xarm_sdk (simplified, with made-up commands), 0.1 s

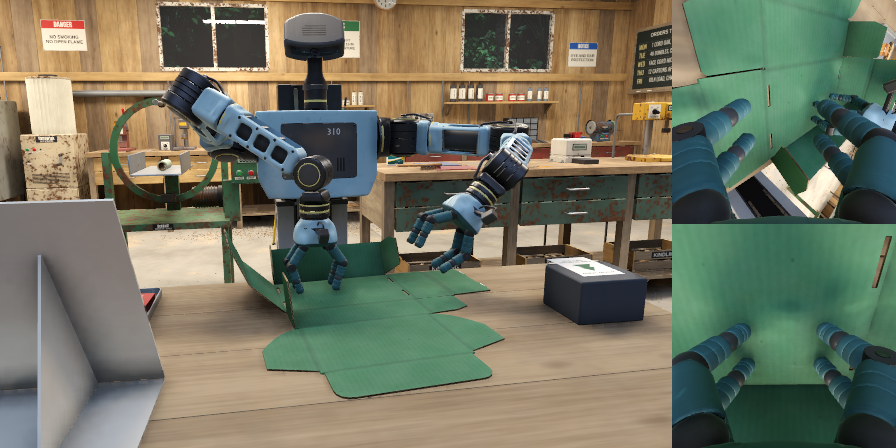R 452 -57 17, 0 0 -100, 9 -100 0, 56, tips 19 -36 131, 19 36 131, -19 37 131, -19 -37 131. L 505 162 82, 6 -71 -70, 5 -70 71, 57, tips 19 37 131, 19 -37 131, -19 -36 131, -19 37 131. Base. Camera 1435 -177 334, -97 16 -20, 17 99 -1
right.set_servo_cartesian([451.9, -56.8, 17.3, 179.9, 0.1, 5.0])
right.set_gripper_position(428)
right.move_thumb(18.8, -36.3, 131.0)
right.move_index(18.6, 36.2, 131.1)
right.move_middle(-18.6, 37.1, 131.3)
right.move_ring(-18.6, -36.7, 131.1)
left.set_servo_cartesian([505.2, 162.1, 82.0, 134.5, -0.4, 4.7])
left.set_gripper_position(434)
left.move_thumb(18.6, 36.6, 130.6)
left.move_index(18.6, -36.7, 131.2)
left.move_middle(-18.6, -36.1, 131.3)
left.move_ring(-18.6, 37.1, 131.4)
base.move(0.0, 0.0, 0.0)

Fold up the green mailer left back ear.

right.set_servo_cartesian([451.6, -57.5, 8.4, 180.1, 0.2, 5.1])
right.set_gripper_position(432)
right.move_thumb(17.9, -36.4, 131.0)
right.move_index(18.6, 36.9, 131.3)
right.move_middle(-18.6, 34.0, 132.1)
right.move_ring(-18.6, -40.1, 131.3)
left.set_servo_cartesian([559.7, 185.7, 59.4, 141.0, 0.2, 5.2])
left.move_index(18.6, -37.0, 131.4)
left.move_middle(-18.6, -36.4, 131.3)
left.move_ring(-18.6, 37.3, 131.4)
